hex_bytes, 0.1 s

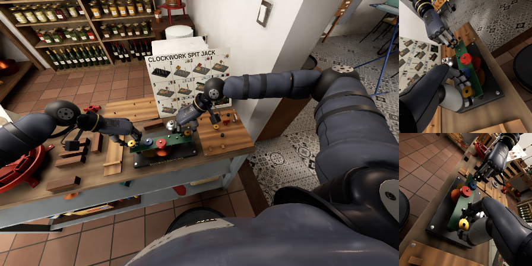R -50 478 341, 1 100 1, -99 1 -15, 21, tips 15 28 124, 24 64 125, 6 64 125, -10 43 56, -22 41 51. L -275 478 288, 0 100 1, -95 0 -32, 21, tips 16 -28 124, 24 -64 125, 6 -64 125, -10 -43 56, -22 -42 51. Base. Camera 1403, 0 82 58, 100 0 0

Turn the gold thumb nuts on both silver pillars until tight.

8067FF8018077F89C4EEA80680D7FA8008008007FC7F17EF8008008008008008008008008008007FB995F09800800800800800800800800800800800800800800800800800800
